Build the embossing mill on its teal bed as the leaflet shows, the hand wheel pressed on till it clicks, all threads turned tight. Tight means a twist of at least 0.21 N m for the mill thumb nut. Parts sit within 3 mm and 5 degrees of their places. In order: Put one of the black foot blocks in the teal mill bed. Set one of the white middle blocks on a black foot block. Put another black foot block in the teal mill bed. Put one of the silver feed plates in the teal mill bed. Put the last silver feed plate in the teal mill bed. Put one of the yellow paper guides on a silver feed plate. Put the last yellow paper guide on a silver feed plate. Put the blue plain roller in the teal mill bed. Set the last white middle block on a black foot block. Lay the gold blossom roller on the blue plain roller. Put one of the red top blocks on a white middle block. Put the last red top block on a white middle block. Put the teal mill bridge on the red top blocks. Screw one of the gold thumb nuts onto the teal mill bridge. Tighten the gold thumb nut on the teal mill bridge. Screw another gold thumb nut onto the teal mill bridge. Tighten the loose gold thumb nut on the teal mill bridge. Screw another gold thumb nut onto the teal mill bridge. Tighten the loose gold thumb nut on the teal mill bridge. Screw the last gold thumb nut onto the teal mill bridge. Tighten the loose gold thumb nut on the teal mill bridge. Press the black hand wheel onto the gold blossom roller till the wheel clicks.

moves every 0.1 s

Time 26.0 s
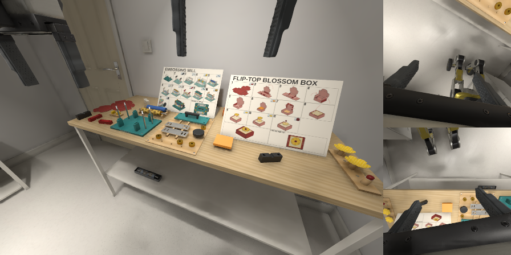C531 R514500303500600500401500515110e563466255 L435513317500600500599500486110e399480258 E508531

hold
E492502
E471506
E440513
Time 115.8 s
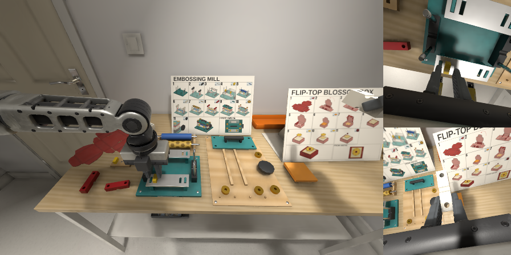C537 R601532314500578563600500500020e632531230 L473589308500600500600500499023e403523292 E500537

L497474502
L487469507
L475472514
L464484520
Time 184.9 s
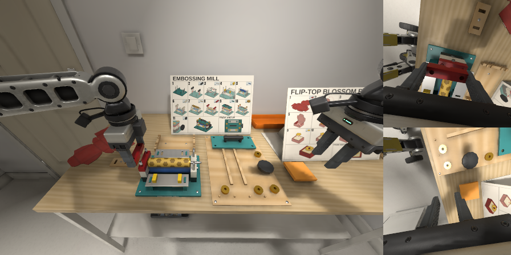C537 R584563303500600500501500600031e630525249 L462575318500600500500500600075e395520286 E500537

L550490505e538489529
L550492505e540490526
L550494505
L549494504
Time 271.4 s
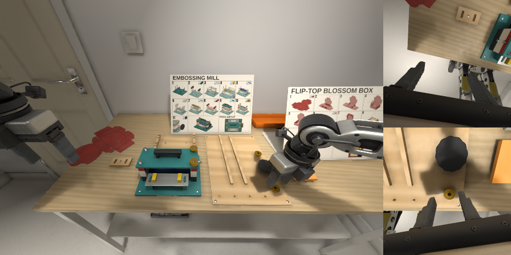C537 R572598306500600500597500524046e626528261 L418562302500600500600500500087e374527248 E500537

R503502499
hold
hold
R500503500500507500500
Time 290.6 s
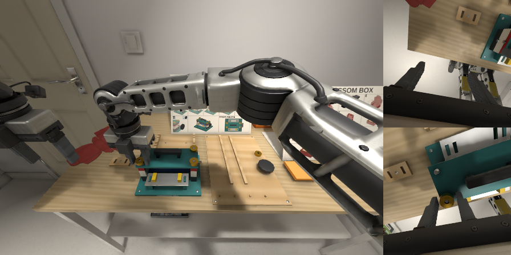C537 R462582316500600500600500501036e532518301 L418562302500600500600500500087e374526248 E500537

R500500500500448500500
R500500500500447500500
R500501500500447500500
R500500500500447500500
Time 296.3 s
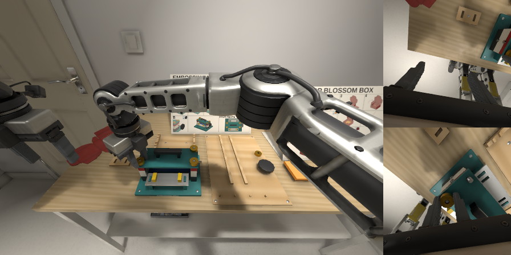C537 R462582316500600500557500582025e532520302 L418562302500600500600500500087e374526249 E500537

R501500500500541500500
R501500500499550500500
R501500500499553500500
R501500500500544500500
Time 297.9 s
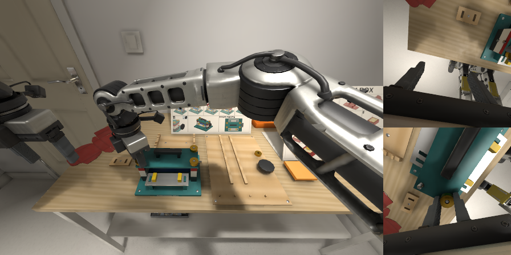C537 R462582316500600500565500424025e531515300 L418562302500600500600500500087e374526248 E500537

R501500500500518500500
R500501500500526500500
R500501500500540500500
R500501500500536500500
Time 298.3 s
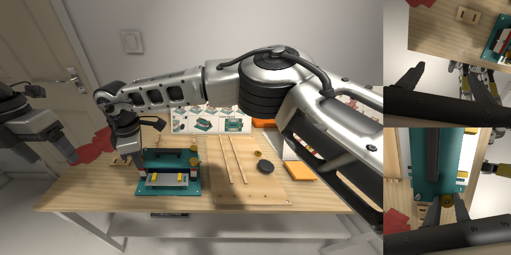C537 R462582316500600500525500403025e531514300 L418562302500600500600500500087e374526249 E500537

R501501500500518500500
hold
hold
R500500500500500500511
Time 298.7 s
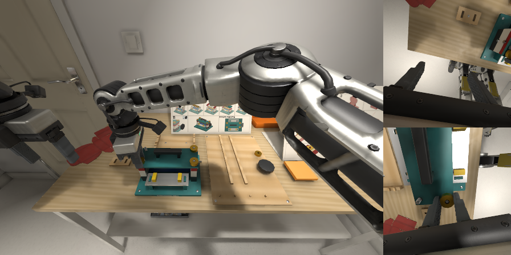C537 R462582316500600500517500401025e531513299 L418562302500600500600500500087e374526249 E500537

hold
hold
R500500500
R500500500500495500500
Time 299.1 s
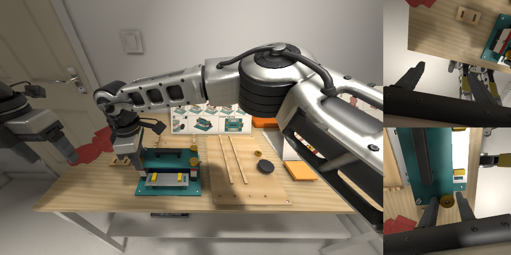C537 R462582316500600500517500401036e530513299 L418562302500600500600500500087e374526249 E500537

R500500500500476500500
R500500500500457500500
R500500500500449500500
R500500500500447500500
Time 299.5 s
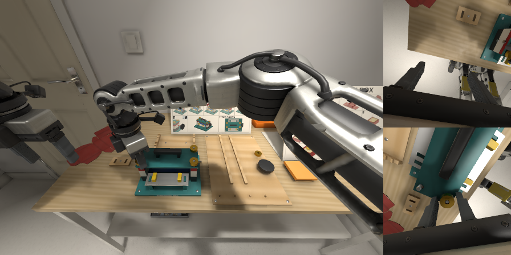C537 R462582316500600500571500430036e531515300 L418562302500600500600500500087e374526248 E500537

R500500500500447500500
R500500501500447500500
R500500500500447500500
R500501500500447500500
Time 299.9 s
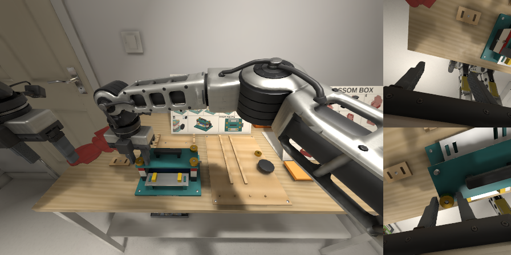C537 R462582316500600500600500501036e532518301 L418562302500600500600500500087e374526248 E500537

R500500500500447500500
R500500500500448500500
R500500500500448500500
R500500500500447500500
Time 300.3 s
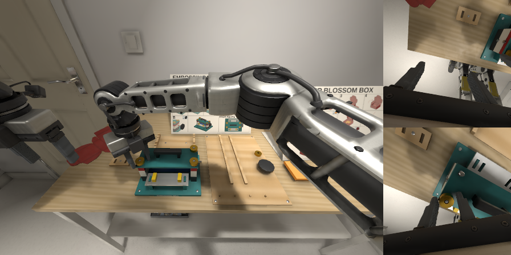C537 R462582316500600500570500571036e532520301 L418562302500600500600500500087e374526248 E500537

R500500500500447500500
R500500500500447500500
R500500500500447500500
R500500500500447500500
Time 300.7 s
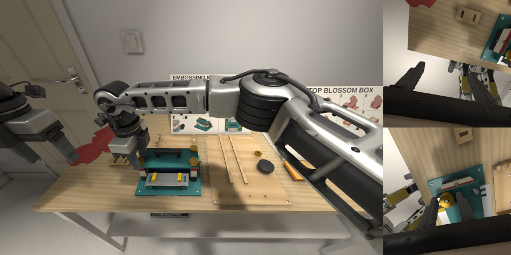C537 R462582316500600500499500600036e532522302 L418562302500600500600500500087e374526248 E500537

R500500500500447500500
R500500500500447500500
R500500500500448500500
R500500500500448500500
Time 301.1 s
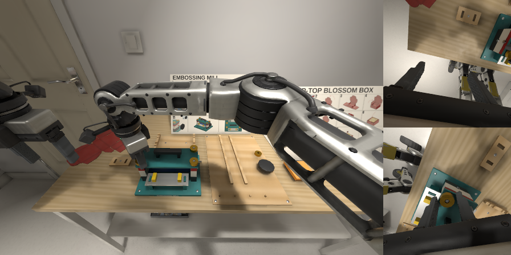C537 R462582316500600500429500570036e532523302 L418562302500600500600500500087e374526248 E500537

R500500500500447500500
R500500500500447500500
R500500500500447500500
R500500500500447500500
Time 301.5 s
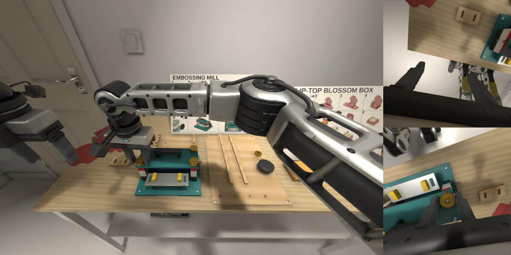C537 R462582316500600500400500499036e533525302 L418562302500600500600500500087e374526248 E500537

R500500500500447500500
R500500500500447500500
R500500500500448500500
R500500500500453500500
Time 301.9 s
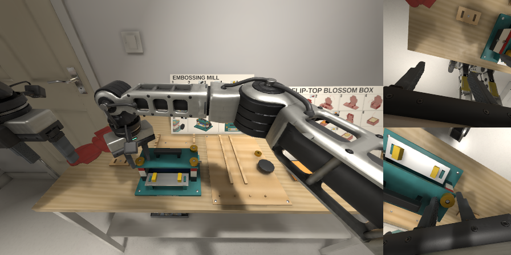C537 R462582316500600500429500429036e533526302 L418562302500600500600500500087e374526248 E500537

R500500500500471500500
hold
hold
R500500500500500500464
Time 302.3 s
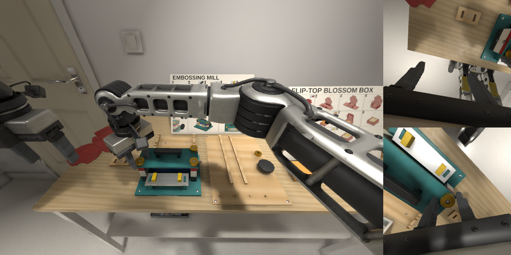C537 R462582316500600500442500419036e533526302 L418562302500600500600500500087e374526248 E500537

hold
hold
hold
hold
R500500501500514499500
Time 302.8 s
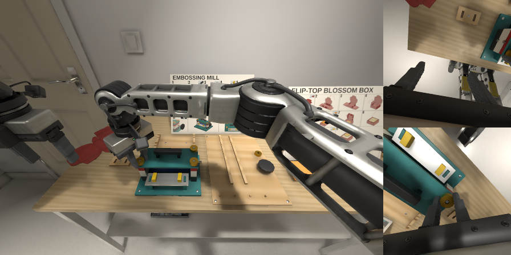C537 R462582316500600499441499420025e533526302 L418562302500600500600500500087e374526249 E500537

R500500501500536499500
R500501501500551500500
R500501501501556500500
R501501501500556500500
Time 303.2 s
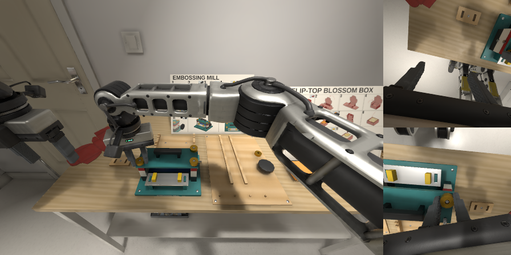C537 R462582316500600500402500480025e533525302 L418562302500600500600500500087e374526249 E500537

R501501501500556500500
R501501501500555500500
R501501501500555500500
R501501501500556500500
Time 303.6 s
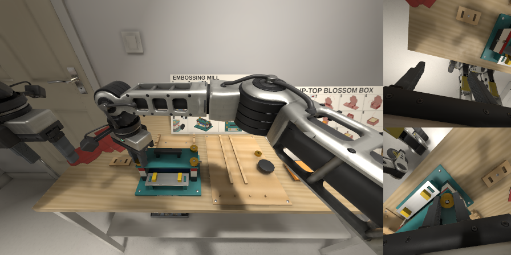C537 R462582316500600500418500558025e533524302 L418562302500600500600500500087e374526249 E500537

R501501501500556500500
R501501501500556500500
R501501501500555500500
R501501501499555500500
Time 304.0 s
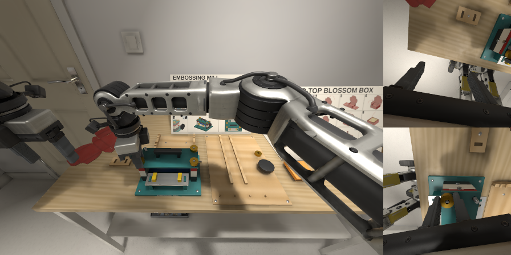C537 R462582316500600500486500599025e532523302 L418562302500600500600500500087e374526249 E500537

R501501501499556500500e500493499
R501501500500556500500
R501501500500555499500
R501501500500555499500
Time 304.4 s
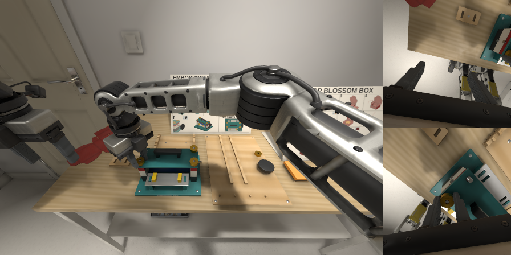C537 R462582316500600500563500577025e532521302 L418562302500600500600500500087e374526249 E500537

R501501500500556500500
R501501500499556500500
R501501500499555500500
R501501500499555500500
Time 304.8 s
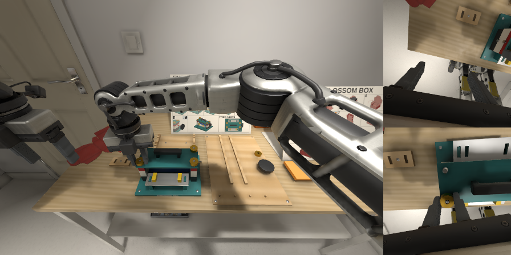C537 R462582316500600500600500506025e532519301 L418562302500600500600500500087e374526249 E500537

R501501500500555500500
R501501500500545500500
R501501500500531500500
R501501500500522500500
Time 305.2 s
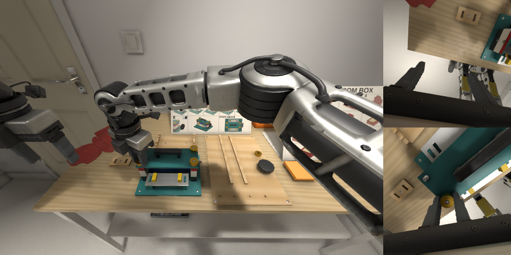C537 R462582316500600500586500450025e532517301 L418562302500600500600500500087e374526249 E500537

R500501500500519500500
R500501500500518500500
R500501500500518500500
R500501500500518500500
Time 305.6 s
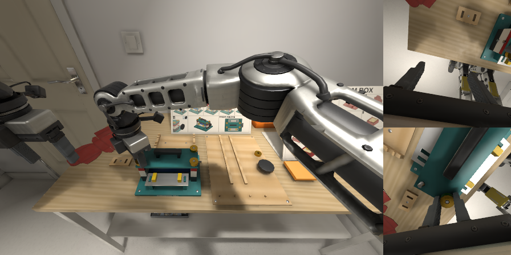C537 R462582316500600500570500429025e531516300 L418562302500600500600500500087e374526249 E500537

R500501500500519500500
R500501500500519500500
R500501500500519500500
R500501500500519500500
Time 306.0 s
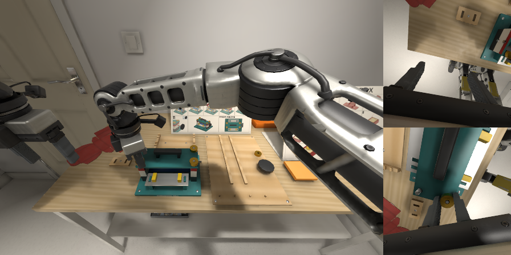C537 R462582316500600500549500413025e531515300 L418562302500600500600500500087e374526249 E500537

R500501500500519500500
R500501500500515500500
hold
hold
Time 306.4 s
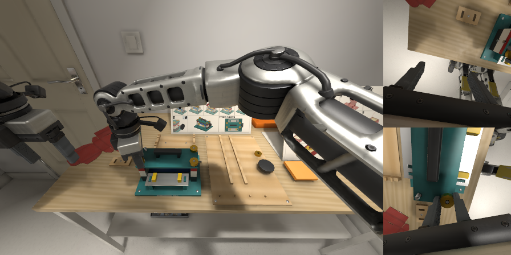C537 R462582316500600500535500406025e531514300 L418562302500600500600500500087e374526249 E500537

R500500500500502500513
hold
hold
R500500500
